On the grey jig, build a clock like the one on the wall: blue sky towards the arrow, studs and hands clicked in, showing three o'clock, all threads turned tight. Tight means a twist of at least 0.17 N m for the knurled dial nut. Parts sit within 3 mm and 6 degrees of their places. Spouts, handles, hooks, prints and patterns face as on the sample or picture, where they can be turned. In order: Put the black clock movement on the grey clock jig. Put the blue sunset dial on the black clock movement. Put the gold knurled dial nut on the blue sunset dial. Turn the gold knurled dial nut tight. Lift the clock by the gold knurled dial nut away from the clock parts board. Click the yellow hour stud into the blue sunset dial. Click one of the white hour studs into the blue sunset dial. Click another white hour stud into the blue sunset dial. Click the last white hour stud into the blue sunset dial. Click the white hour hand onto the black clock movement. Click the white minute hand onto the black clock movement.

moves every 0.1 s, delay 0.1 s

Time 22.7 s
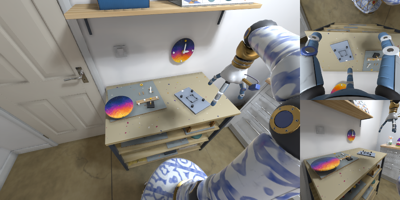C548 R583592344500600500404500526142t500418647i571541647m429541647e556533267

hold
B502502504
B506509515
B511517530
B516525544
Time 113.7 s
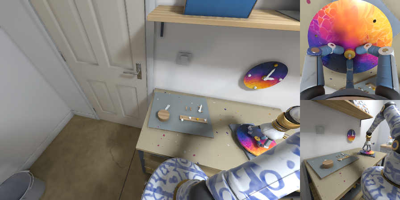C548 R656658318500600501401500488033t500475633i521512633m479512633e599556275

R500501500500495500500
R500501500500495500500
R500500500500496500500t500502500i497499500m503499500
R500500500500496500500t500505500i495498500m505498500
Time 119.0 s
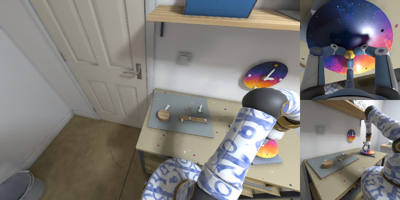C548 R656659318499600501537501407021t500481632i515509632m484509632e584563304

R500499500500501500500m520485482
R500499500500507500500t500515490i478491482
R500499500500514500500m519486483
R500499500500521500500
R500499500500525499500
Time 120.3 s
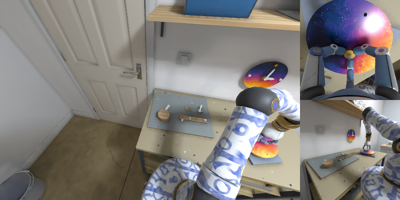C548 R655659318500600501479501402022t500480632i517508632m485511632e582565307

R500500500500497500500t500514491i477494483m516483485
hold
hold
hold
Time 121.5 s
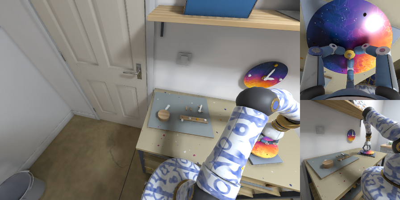C548 R656659318500600501481501402026t500478632i518509633m482512633e582565307

R497492501t500497500
R493484503500499500500t500498500
R480483511500497500500
R464486520500494500500t500503500i497499499m502498499
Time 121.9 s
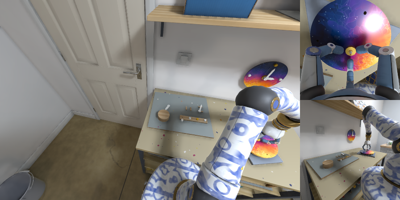C548 R653655319500600501483501402036t500474632i523512633m478514633e577561307

R455491524500493500500t500506500i495498499m505497499
R449495528500492501500i497501500
R444498531500492501500t500504500i489498500m504497500
R444498531500492501500t500499499i484493499m501499499
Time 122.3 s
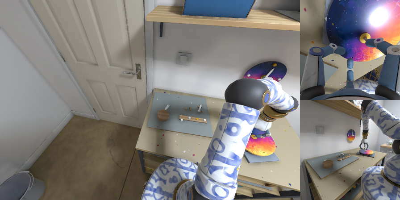C548 R634651329501600501493501400047t500480632i547526640m482511632e561554306

R447497529500492501500t500502498i474486496m506496496
R448497529500492501500t500508494i464479489m512493490
R447497529500491502500t500513492i457474482m517490487
R447498530500491502500t500509494m512493491
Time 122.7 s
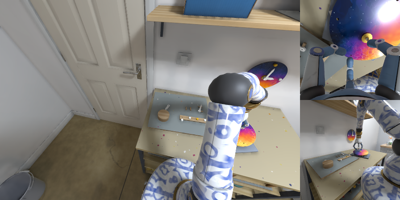C548 R613649341502600500505500400034t500485628i543526641m491505626e548550304

R450503528500492502500t500504499i464478484m505497498
R456508524500494502500t500502501i481487490m501498501
R476509514500496501500t500492507i510505504m487506510
R491511505i506503504
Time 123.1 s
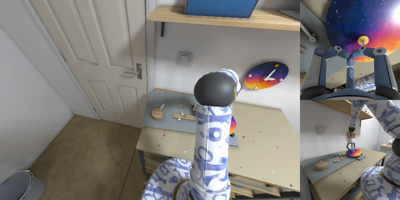C548 R594650351501600500515500401003t500490627i511506628m496504625e540550304

R497508502
hold
R500500499
hold
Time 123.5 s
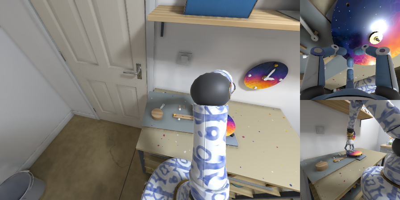C548 R593653352500600500516500401021t500482632i517509632m485509632e540551305

hold
hold
hold
hold
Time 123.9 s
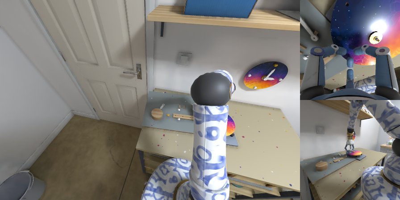C548 R593653352500600500516500401021t500482632i516509632m484509632e540551305

hold
hold
hold
hold
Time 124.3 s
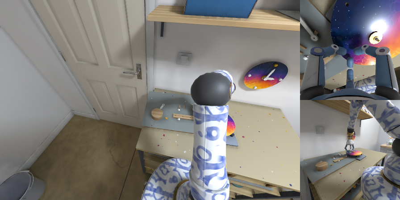C548 R593653352500600500516500401021t500482632i516509632m484509632e540551305

hold
hold
hold
hold
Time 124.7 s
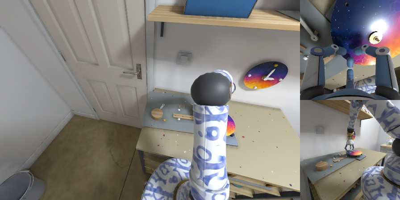C548 R593653352500600500516500401021t500482632i516509632m484509632e540551305

hold
hold
hold
hold
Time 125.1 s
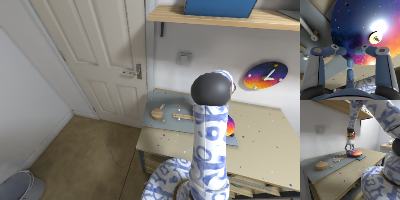C548 R593653352500600500516500401021t500482632i516509632m484509632e540551305

hold
R500490500t500495500i503502500m496502500
R502479500t500493500i506504500m494503500
R510470497
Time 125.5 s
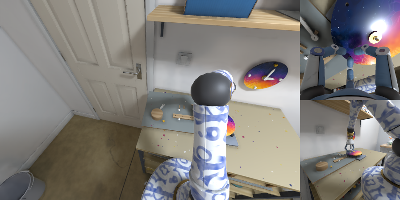C548 R593650352500600500516500401025t500479632i518510632m482510632e540549303

R521468494
R530479491
R532493490
R526500492e511505507
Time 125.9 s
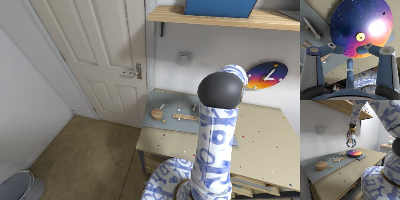C548 R603640349500600500516500401034t500475632i522513632m479512633e546548301

R517501495
R508501498
R502500499
hold
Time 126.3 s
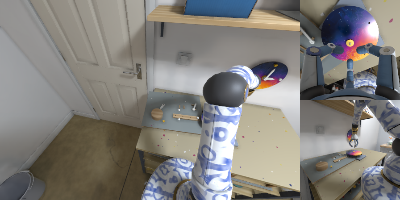C548 R609640347500600500516500401035t500475632i522513632m478512633e548549303

hold
hold
R500510500
R500521499500500501500
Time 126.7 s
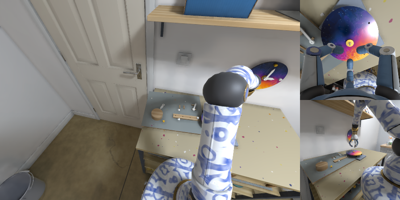C548 R609642347500600500516500401035t500475632i522513632m478512633e548549303

R500528499
R500530500
R500524500
R500515500
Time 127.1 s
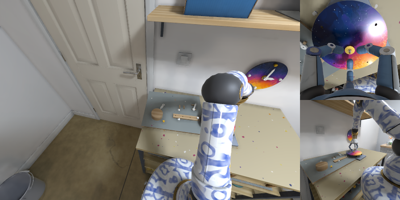C548 R609654347499600500516500401035t500475632i522513632m478512633e550553308

R500507499
hold
hold
Rt500504500i498499500m502499500
Rt500506500i496498500m504498500
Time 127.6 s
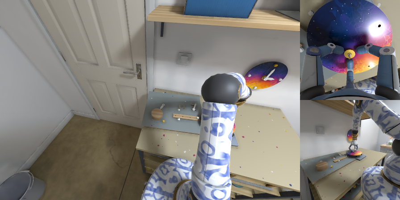C548 R609656347499600500516500401034t500475632i522513632m478512633e550554308

Ri496498500m504498500
Rt500504500i496498500m504497500
Rt500498500i496498500m504497500
Ri496498500m500499500
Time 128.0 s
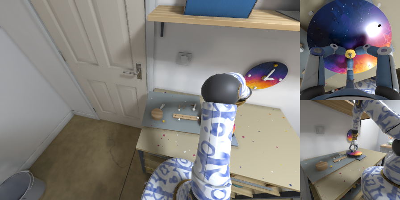C548 R609656347499600500516500401025t500480633i518511633m482510633e550554308

Rt500505497i493496496m507496495
Rt500512493i486492489m515492488
Rt500512493i486492489m516492488
Rt500509495i488493491m514493491
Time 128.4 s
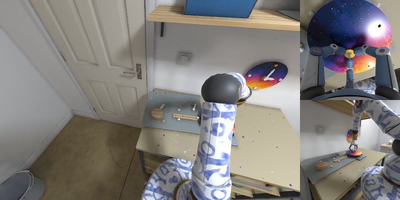C548 R609656347499600500516500401022t500480632i516509632m483509632e550554308

Rt500510495i487493491
Rt500510494m514492490
Ri487492490
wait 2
R500494500
R501488499500501500500
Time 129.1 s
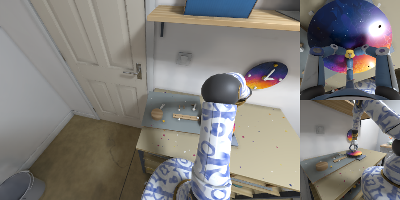C548 R609655347499600500516500401022t500481632i516510632m483509632e550554308

R506488496500505500500t500511493i485491489m517491488
R511491493500508499500t500510494i487492490m515493490
R511495494500507499500t500511493i485491489m517492489
R507498495501505500500t500513491i483490486m519490486
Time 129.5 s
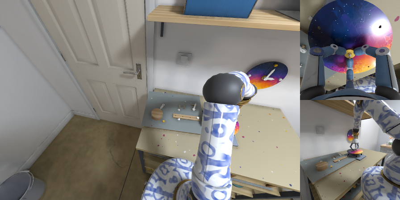C548 R613651345500600500507500400022t500481632i516510632m483509632e550553307

R504499497t500514490i482489485m520489484
R502499499500501500500
R500499500
hold
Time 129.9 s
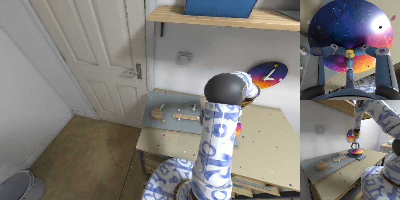C548 R614651344500600501504501400022t500481632i516510632m483509632e551553307

hold
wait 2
R500500499502499498500
R499500499504499496500
R499501499505498494500
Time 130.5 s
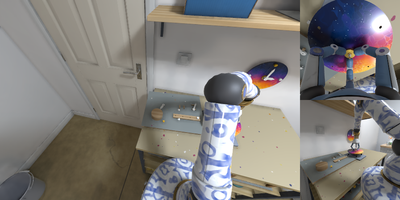C548 R614652344502600503505503400022t500481632i516510632m483509632e550551305

R499503499505498494500
R499505499504499495500
R499507499502499497500
R498505498m521490484
